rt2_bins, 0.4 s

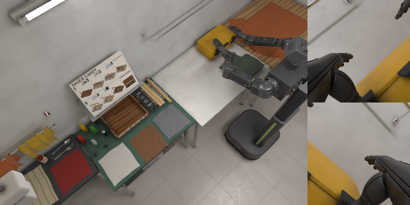R 705 -272 153, 71 0 -71, 71 1 71, 81, tips 15 -16 101, 21 114 89, 3 120 94, -13 114 89, -30 100 76. L 700 -64 154, 69 -17 -71, -68 17 -71, 81, tips 14 13 103, 21 -113 89, 3 -119 94, -13 -115 89, -30 -100 76. Base. Camera -158 1200 1821, 43 -24 -87, -64 -76 -10

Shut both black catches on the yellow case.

0 116 128 129 128 128 128 0 124 128 128 128 128 128 128 128 128 128 128 128 128 128 128 116 128 129 128 128 128 0 125 128 128 128 128 128 128 128 128 128 128 128 128 128 128 128 128 128
